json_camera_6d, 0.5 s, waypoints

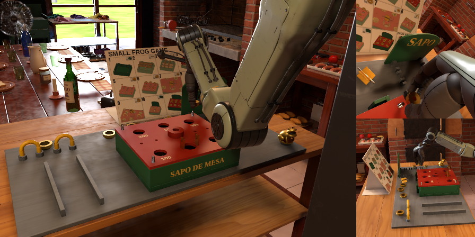R 59 -61 1103, -3 92 40, 40 -35 85, 19, tips 19 36 148, 31 74 150, 8 74 149, -13 52 68. Base. Camera 522, 3 -92 -39
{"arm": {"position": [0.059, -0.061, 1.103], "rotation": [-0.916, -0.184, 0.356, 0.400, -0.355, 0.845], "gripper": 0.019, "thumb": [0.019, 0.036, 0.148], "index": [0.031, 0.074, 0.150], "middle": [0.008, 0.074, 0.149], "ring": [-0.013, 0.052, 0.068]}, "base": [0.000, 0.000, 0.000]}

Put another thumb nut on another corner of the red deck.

{"arm": {"position": [0.053, -0.052, 1.107], "rotation": [-0.919, -0.184, 0.349, 0.393, -0.350, 0.850], "gripper": 0.005, "thumb": [0.020, 0.047, 0.146], "index": [0.030, 0.067, 0.148], "middle": [0.008, 0.069, 0.147], "ring": [-0.013, 0.052, 0.068]}, "base": [0.000, 0.000, 0.000]}
